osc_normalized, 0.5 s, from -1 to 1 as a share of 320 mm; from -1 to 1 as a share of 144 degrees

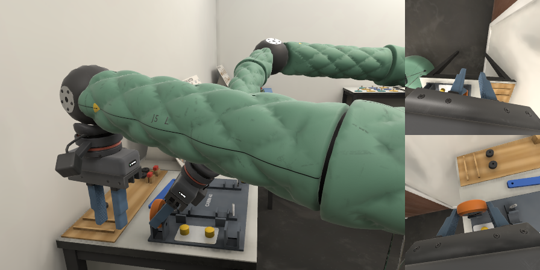R 854 334 870, 64 0 -76, 0 -100 0, 63. L 884 487 952, 0 0 -100, 98 -17 0, 31. Base. Camera 645 860 1218, 19 -94 -29, -98 -19 -3

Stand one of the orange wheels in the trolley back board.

[-0.002, 0.002, -0.078, 0.000, 0.000, 0.000, 0.03, 0.000, 0.000, 0.000, 0.000, 0.000, 0.000, 0.44, 0.000, 0.000, 0.000]
